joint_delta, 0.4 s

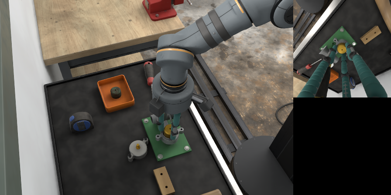R joints -45 54 67 58 -18 64 -27, 653 30 1045, 0 0 -100, 1 100 0, 34. Torso joints 988. Base. Camera 850 456 1775, -18 -60 -78, -95 32 -2

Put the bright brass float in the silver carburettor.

R500500507498503492502494
